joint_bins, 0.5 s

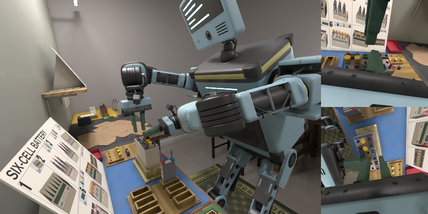R joints 132 25 -97 94 -76 89 -22, 508 -95 196, 0 0 -100, 100 0 0, 23. L joints 113 -2 -109 114 5 -99 109, 480 -109 159, 95 -23 -22, -24 -97 0, 0. Torso joints 409. Base. Camera 674 485 408, -41 -88 -22, -89 44 -10

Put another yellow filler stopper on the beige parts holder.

116 109 124 134 117 115 154 54 128 128 128 128 128 128 128 0 128 128 128 128
